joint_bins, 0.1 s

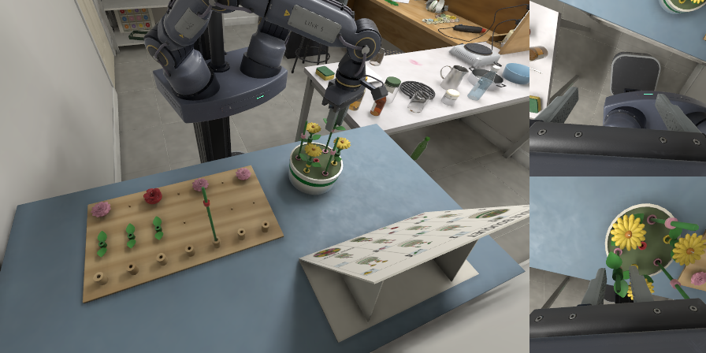R joints -23 57 18 65 -33 74 42, 526 63 186, 0 0 -100, 9 -100 0, 32. L joints -32 -8 -6 110 -19 87 28, 296 193 350, 0 0 -100, 0 -100 0, 110. Torso joints 575. Camera 863 -456 632, -49 41 -76, 59 81 6

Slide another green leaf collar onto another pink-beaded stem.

127 127 128 126 129 131 127 74 128 128 128 128 128 128 128 255 128
